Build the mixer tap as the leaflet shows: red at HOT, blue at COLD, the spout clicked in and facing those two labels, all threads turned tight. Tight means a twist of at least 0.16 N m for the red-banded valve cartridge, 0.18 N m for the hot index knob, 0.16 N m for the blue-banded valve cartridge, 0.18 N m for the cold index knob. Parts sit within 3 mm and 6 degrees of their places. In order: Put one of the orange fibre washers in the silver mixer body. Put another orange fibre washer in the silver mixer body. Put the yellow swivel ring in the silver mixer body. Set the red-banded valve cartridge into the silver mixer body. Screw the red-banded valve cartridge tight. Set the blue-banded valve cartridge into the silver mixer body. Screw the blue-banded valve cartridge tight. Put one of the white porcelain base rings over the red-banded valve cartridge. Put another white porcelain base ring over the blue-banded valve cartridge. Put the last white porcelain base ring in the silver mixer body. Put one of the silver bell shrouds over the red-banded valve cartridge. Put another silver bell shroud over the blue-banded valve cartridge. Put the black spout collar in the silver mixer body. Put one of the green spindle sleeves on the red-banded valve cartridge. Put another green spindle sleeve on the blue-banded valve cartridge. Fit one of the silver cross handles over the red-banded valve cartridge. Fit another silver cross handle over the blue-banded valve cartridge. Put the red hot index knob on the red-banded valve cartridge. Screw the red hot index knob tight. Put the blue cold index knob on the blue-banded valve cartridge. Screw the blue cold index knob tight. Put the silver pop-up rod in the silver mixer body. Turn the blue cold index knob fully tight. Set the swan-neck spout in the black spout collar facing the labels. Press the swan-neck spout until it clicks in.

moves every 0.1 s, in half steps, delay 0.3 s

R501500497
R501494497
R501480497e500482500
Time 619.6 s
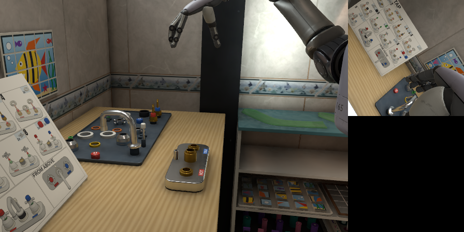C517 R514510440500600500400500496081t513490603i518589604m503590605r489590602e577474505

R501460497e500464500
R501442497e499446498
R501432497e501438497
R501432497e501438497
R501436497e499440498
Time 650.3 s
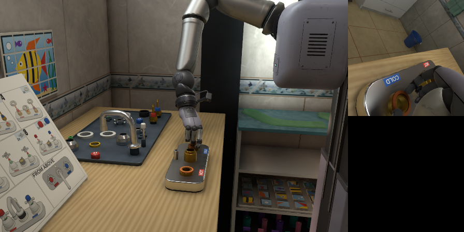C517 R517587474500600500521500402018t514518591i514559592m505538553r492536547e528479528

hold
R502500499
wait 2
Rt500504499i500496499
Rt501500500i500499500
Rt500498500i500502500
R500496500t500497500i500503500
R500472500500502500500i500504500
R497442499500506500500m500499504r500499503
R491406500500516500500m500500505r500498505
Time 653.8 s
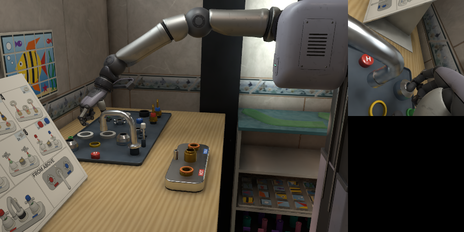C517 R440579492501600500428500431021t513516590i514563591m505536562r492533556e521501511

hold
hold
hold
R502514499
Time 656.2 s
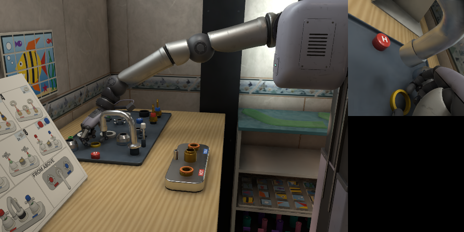C517 R439594492500600500426500433017t514518591i514560591m505537557r492534551e522519510

R502382499
R515362499m500501498r500501498e501348506
R536358504e518334509
R568374509e537328519
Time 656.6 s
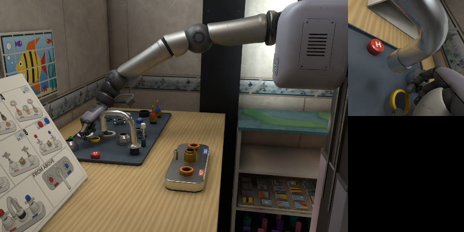C517 R439587492500600500426500433017t514518591i514560591m505537555r492534549e521512511

R600396515e554334535
R627422515499500498500r500501499e567350551
R643444511e576372564
R651460500e579396569
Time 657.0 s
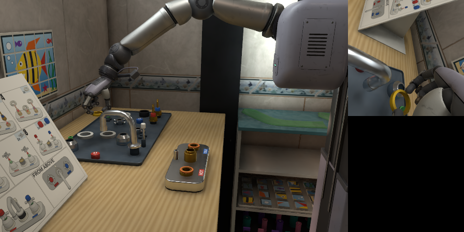C517 R445566493499600500426500433018t514518591i514560591m505538553r492535548e523487513

R655474486e580418571
R653484469e574438567
R648492452
R641498433
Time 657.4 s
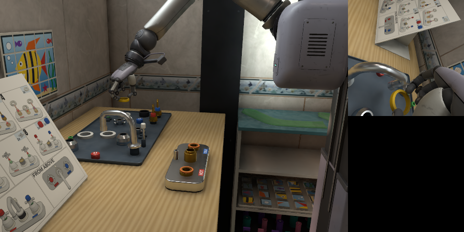C517 R466557495499600500425499434018t514518591i514560591m505538553r492535547e534465522

R629504414
R616508398
R602514384e476528506
R589524377e452544487
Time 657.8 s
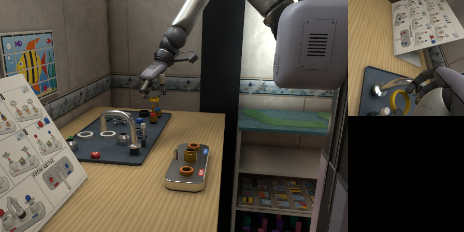C517 R489556488500600500425500433018t514518591i514560591m505538553r492535547e544456532

R578536373e434558465
R565550382
R551564403
R535568430
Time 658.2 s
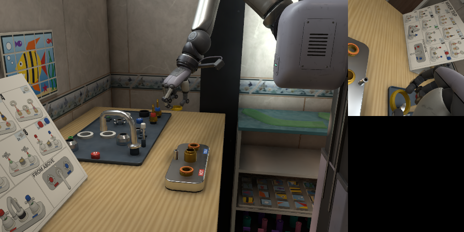C517 R505558470500600500426500433018t514518591i514560591m505538553r492535547e543459534

R520564460
R510550481
hold
R503514496
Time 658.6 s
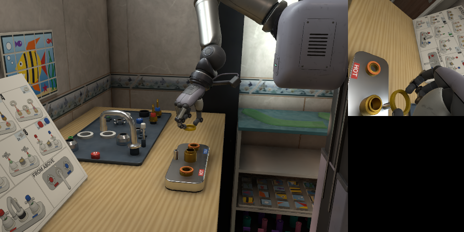C517 R513568456500600500426501433018t514518591i514560591m505538553r492535547e531470526

hold
hold
hold
R496516497509500491500
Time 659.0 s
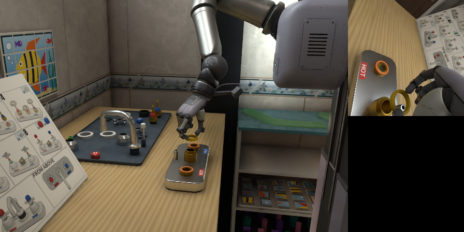C517 R513573454500600500426500433018t514518591i514560591m505538553r492535547e528477524

R493530495516500483500
R493536495
R495532494511500490500
R498526496
R500520500
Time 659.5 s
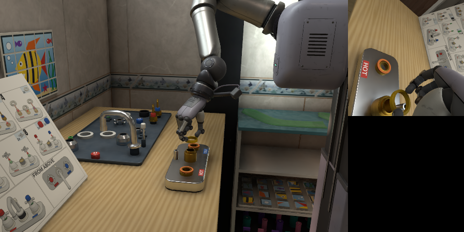C517 R513575454504600503426505433018t514518591i514560591m505538553r492535547e527476521

R501514502500500500500
hold
R503504501
R504502503
